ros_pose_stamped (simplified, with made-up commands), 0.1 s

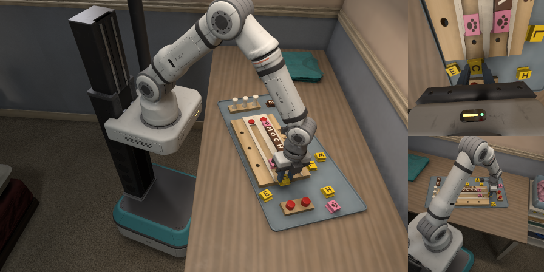R 583 -93 64, 0 -1 -100, 83 56 0, 27. Base. Camera 512 -708 826, -25 66 -71, 93 36 1
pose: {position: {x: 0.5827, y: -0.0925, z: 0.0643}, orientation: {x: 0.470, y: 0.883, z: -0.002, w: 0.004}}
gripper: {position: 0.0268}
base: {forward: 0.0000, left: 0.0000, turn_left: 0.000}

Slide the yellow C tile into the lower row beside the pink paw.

pose: {position: {x: 0.5817, y: -0.0915, z: 0.0631}, orientation: {x: 0.470, y: 0.882, z: -0.002, w: 0.004}}
gripper: {position: 0.0169}
base: {forward: 0.0002, left: 0.0000, turn_left: 0.000}
